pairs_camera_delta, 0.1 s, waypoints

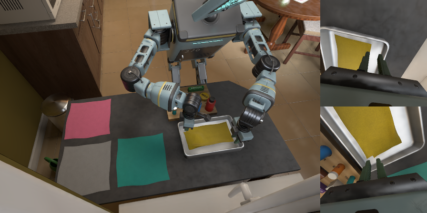R 140 107 969, 1 58 81, -13 81 -58, 17. L 379 162 927, 2 59 81, 15 80 -58, 24. Base. Camera 925, -1 -58 -81

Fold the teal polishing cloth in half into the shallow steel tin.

R: position x=+12 y=+9 z=-13 rotation rx=-0.2 ry=+0.0 rz=-0.1 grip=+12 | L: position x=+4 y=-12 z=+0 grip=+10 | base forward=-1 left=+0 turn_left=+0.0
